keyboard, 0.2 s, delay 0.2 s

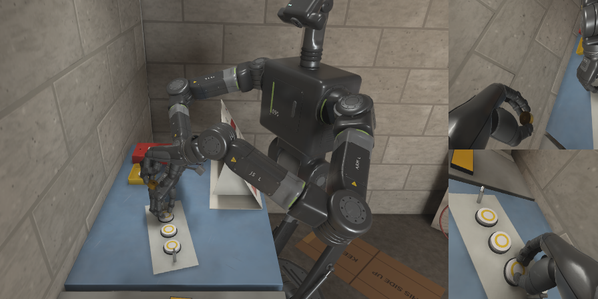R -181 718 847, 0 100 0, -69 0 -73, 18, tips 15 30 125, 24 62 125, 6 62 125, -10 40 66, -21 39 59. L -164 467 662, -43 90 -11, 78 30 -55, 18, tips 15 -29 124, 25 -61 125, 6 -63 124, -10 -43 56, -22 -42 51. Base. Camera 750, 1 49 87, 100 -3 0

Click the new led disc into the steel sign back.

R> f2 index 0 3 0 L> x15
